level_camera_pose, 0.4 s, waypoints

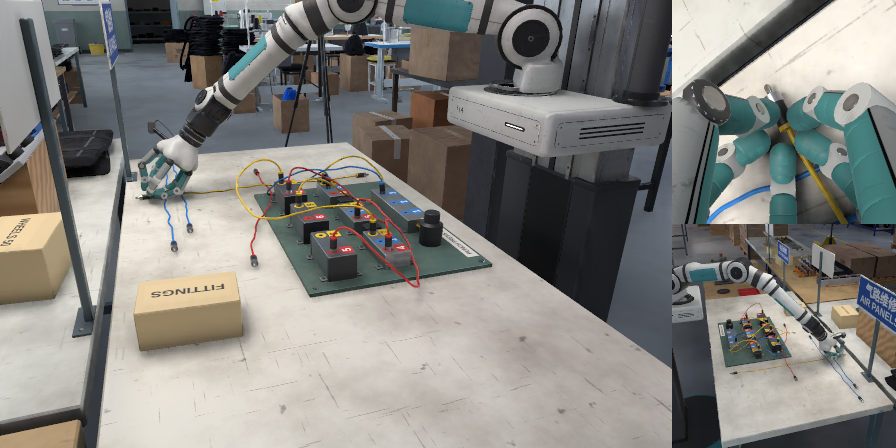R -439 416 1193, -61 77 -20, 73 64 24, 17, tips 0 -18 144, 16 -5 143, 9 12 142, -10 13 142, -17 -5 142. Base. Camera 437, 0 39 92, 100 0 0
R390604548439577480573564524017t500500500i500500500m500500500r500500500l500500500 B500500500

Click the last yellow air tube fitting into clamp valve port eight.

R391605549439577480573564524007t500507503i496501504m498498505r502498505l504502504
